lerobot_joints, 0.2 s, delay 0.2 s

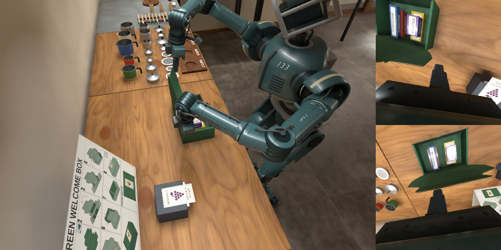R joints 124 34 -103 90 -68 94 -122, 487 -158 1093, 11 -2 -99, 7 100 -1, 0. L joints 93 29 -86 81 102 -84 47, 527 86 960, -2 -27 -96, 7 96 -27, 0. Torso joints 337. Base. Camera 692 709 1685, -19 -66 -73, -95 30 -2
{"right_j1.pos": 123.6, "right_j2.pos": 33.8, "right_j3.pos": -103.2, "right_j4.pos": 89.7, "right_j5.pos": -68.2, "right_j6.pos": 93.6, "right_j7.pos": -122.2, "right_grip.pos": 0, "left_j1.pos": 93.1, "left_j2.pos": 29.5, "left_j3.pos": -86.2, "left_j4.pos": 80.9, "left_j5.pos": 102.4, "left_j6.pos": -83.8, "left_j7.pos": 47.2, "left_grip.pos": 0, "t1.pos": 337.4, "forward.pos": 0.0, "left.pos": 0.0, "turn_left.pos": 0.0}

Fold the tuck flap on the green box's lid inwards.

{"right_j1.pos": 122.6, "right_j2.pos": 34.6, "right_j3.pos": -103.5, "right_j4.pos": 91.3, "right_j5.pos": -69.1, "right_j6.pos": 92.3, "right_j7.pos": -121.7, "right_grip.pos": 0, "left_j1.pos": 93.1, "left_j2.pos": 29.4, "left_j3.pos": -86.2, "left_j4.pos": 80.8, "left_j5.pos": 102.4, "left_j6.pos": -83.8, "left_j7.pos": 47.2, "left_grip.pos": 0, "t1.pos": 337.4, "forward.pos": 0.0, "left.pos": 0.0, "turn_left.pos": 0.0}
